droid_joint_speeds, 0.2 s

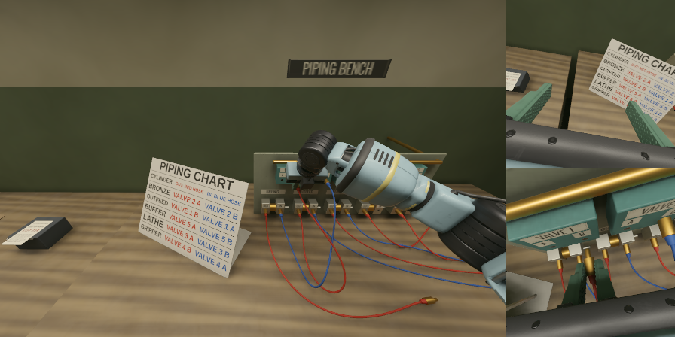R joints 103 28 -73 86 59 -87 55, 644 -155 1064, 49 -1 -87, -2 -100 0, 14. L joints 81 129 -45 124 120 -41 -5, 360 516 1251, 83 -9 -55, -11 -99 0, 110. Torso joints 462. Base. Camera 169 0 1405, 87 0 -49, 0 -100 0

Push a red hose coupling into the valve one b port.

[0.02, -0.03, 0.01, -0.11, 0.01, 0.02, -0.07, 1.00, 0.00, 0.00, 0.00, 0.00, 0.00, 0.00, 0.00, 0.00, 0.000, 0.000, 0.000, 0.00]
